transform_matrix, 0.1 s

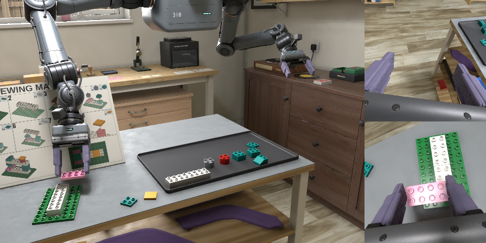R 498 -574 70, 60 -15 -79, -25 -97 0, 63. L 295 395 202, 82 -27 -51, -34 -94 -5, 94. Base. Camera 1356 -631 471, -86 39 -32, 42 91 -3
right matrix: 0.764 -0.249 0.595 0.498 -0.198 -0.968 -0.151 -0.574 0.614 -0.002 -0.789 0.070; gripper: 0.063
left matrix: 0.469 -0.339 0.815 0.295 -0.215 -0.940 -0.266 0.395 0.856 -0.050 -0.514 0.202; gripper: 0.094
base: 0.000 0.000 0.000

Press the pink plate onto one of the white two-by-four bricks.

right matrix: 0.760 -0.266 0.592 0.495 -0.211 -0.964 -0.162 -0.600 0.614 -0.002 -0.789 0.065; gripper: 0.053
left matrix: 0.469 -0.339 0.816 0.295 -0.215 -0.940 -0.266 0.395 0.856 -0.051 -0.514 0.202
